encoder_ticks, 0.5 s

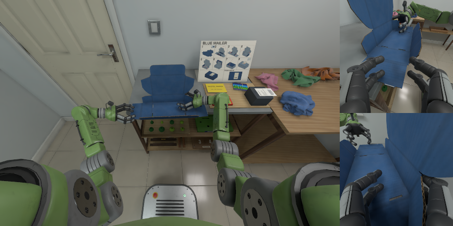R joints 11 20 25 56 102 -106 41, 651 -70 893, 29 89 -36, 96 -27 9, 63, tips 18 -39 147, 18 40 147, -18 46 147, -18 -39 146. L joints 34 3 50 48 125 -141 59, 540 241 897, 28 -88 -37, -95 -31 0, 54, tips 18 35 146, 18 -34 146, -18 -35 146, -18 35 147. Torso joints 622. Base. Camera 104 2 1462, 62 0 -79, 1 -100 0
2172,2279,2333,2687,3204,839,2520,63,18,-39,147,18,40,147,-18,46,147,-18,-39,146,2438,2083,2613,2598,3471,448,2720,54,18,35,146,18,-34,146,-18,-35,146,-18,35,147,622,0,0,2048

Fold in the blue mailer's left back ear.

2168,2271,2324,2692,3187,857,2489,59,18,-38,147,18,36,147,-18,46,147,-18,-39,148,2332,2255,2466,2546,3251,752,2563,54,18,35,146,18,-35,147,-18,-34,147,-18,35,147,621,0,0,2048
